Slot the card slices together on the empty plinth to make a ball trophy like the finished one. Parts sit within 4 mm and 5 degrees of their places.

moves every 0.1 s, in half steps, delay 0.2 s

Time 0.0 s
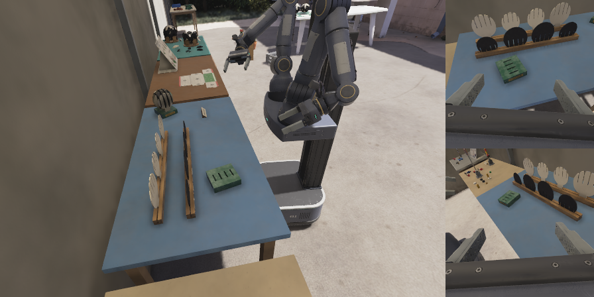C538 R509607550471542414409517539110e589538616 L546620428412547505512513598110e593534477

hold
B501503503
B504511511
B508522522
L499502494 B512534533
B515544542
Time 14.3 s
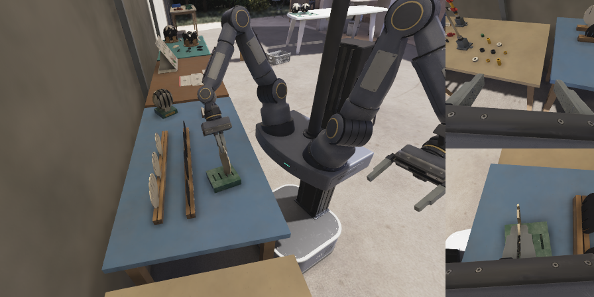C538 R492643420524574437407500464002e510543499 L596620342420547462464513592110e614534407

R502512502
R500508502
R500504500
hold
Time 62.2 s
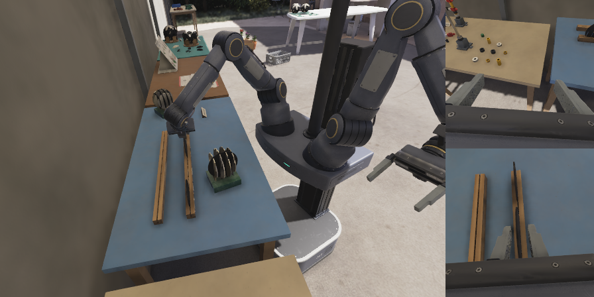C538 R445648465490575565599500515018e502556464 L595620342420547462464513592110e614534407

hold
R502502504
hold
R502500502498500500483
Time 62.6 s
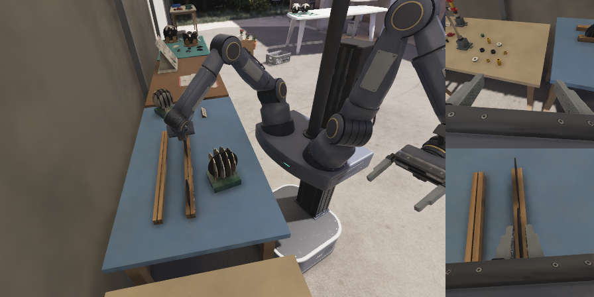C538 R444652467490575566599500515017e499558463 L596620342420547462464513592110e614534407

hold
hold
hold
hold
hold
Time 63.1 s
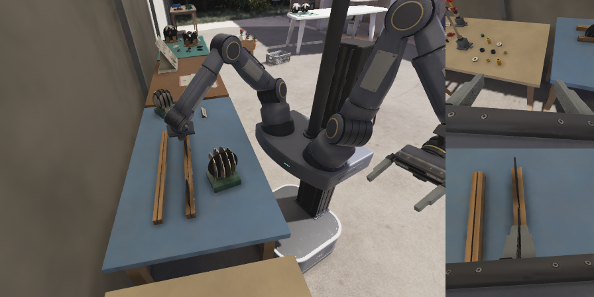C538 R444652467490575565599500515002e499558464 L596620342420547462464513592110e614534407

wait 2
R500484500
R502466500500498500500
R506440498500494500500
R512420492500486500500
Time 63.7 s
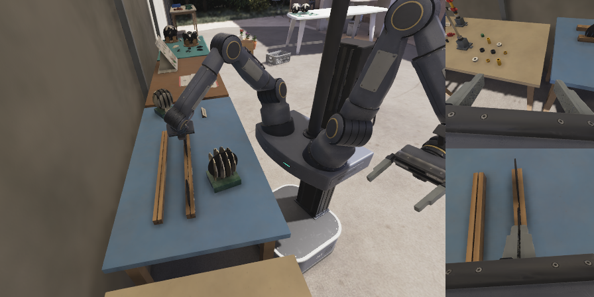C538 R444650467490575565599500516002e500558464 L595620342420547462464513592110e614534407

R524412476500468500500
R538416462502450500500
R546432452502440500500
R548448448500438500500
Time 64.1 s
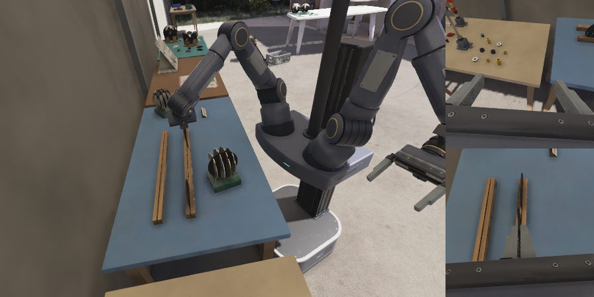C538 R447634463479575562595500532002e507550470 L595620342420547462464513592110e614534407

R548456448500436500500
R550460448500436500500
R552460446500436500500
R552460444500438498500
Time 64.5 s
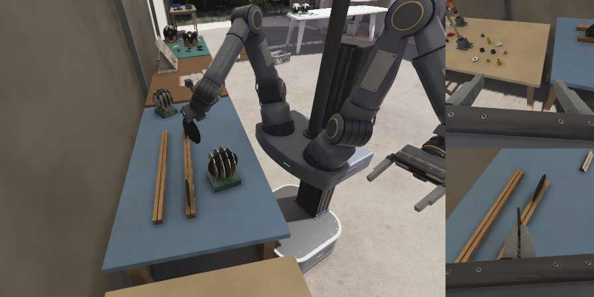C538 R457623452453575547571500570002e520540480 L596620342420547462464513592110e614534407

R552460444500436498500
R552462446500438500500
R554460444498436500500
R554462444498438500500
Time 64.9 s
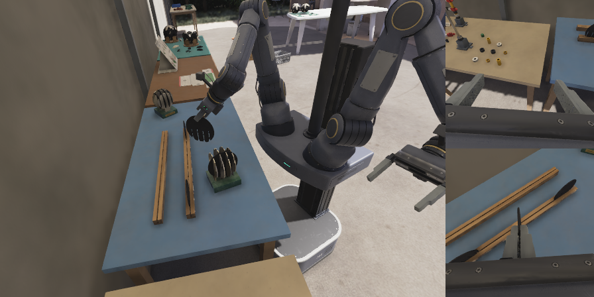C538 R468615440438575521532499595002e527536492 L596620342420547462464513592110e614534407

R556464444500436500500
R554472448500442500500
R546486454500450498500
R534504468500462498500
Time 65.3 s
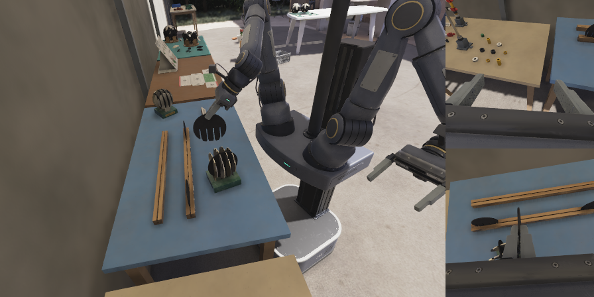C538 R479608428434575492487500599002e532535503 L596620342420547462464513592110e614534407

R520518482500480500500
R508524494498492500500
R502516500
hold
